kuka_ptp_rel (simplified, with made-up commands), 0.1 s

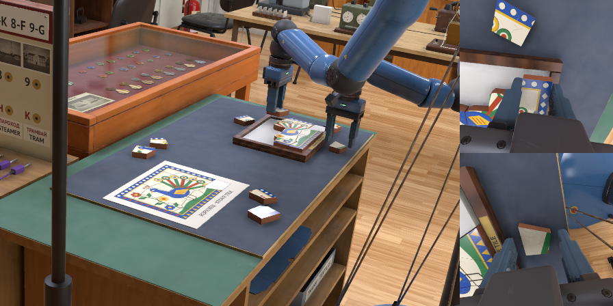R joints -46 0 107 0 -108 120, 327 37 42, 0 0 -100, -96 -27 0, 58. L joints -19 27 76 0 -103 35, 566 49 70, 0 0 -100, 27 -96 0, 38. Torso joints 702. Base. Camera -669 1574 687, 63 -69 -37, -71 -70 10

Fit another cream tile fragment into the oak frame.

L: PTP_REL {A1 -0.09, A2 -0.07, A3 -0.45, A4 0.00, A5 0.51, A6 0.09}
L: GRIP(28.4)
